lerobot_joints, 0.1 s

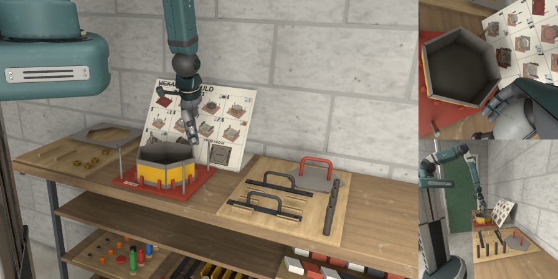R joints -41 60 107 -3 -38, 414 294 165, 7 -44 -90, 26 88 -41, 29, tips 15 25 125, 21 69 125, 4 69 125. Torso joints 965. Base. Camera 89 -681 553, 34 87 -35, 94 -35 3
{"j1.pos": -40.8, "j2.pos": 59.8, "j3.pos": 106.8, "j4.pos": -2.5, "j5.pos": -38.4, "grip.pos": 30, "thumb_x.pos": 15.4, "thumb_y.pos": 25.1, "thumb_z.pos": 124.6, "index_x.pos": 21.3, "index_y.pos": 68.6, "index_z.pos": 125.4, "middle_x.pos": 4.2, "middle_y.pos": 68.8, "middle_z.pos": 125.4, "t1.pos": 964.5, "forward.pos": 0.0, "left.pos": 0.0, "turn_left.pos": 0.0}

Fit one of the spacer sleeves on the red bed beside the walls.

{"j1.pos": -32.9, "j2.pos": 59.6, "j3.pos": 108.4, "j4.pos": -7.2, "j5.pos": -34.7, "grip.pos": 29, "thumb_x.pos": 15.5, "thumb_y.pos": 25.1, "thumb_z.pos": 124.6, "index_x.pos": 20.9, "index_y.pos": 68.8, "index_z.pos": 125.5, "middle_x.pos": 4.2, "middle_y.pos": 68.3, "middle_z.pos": 125.1, "t1.pos": 964.5, "forward.pos": 0.0, "left.pos": 0.0, "turn_left.pos": 0.0}
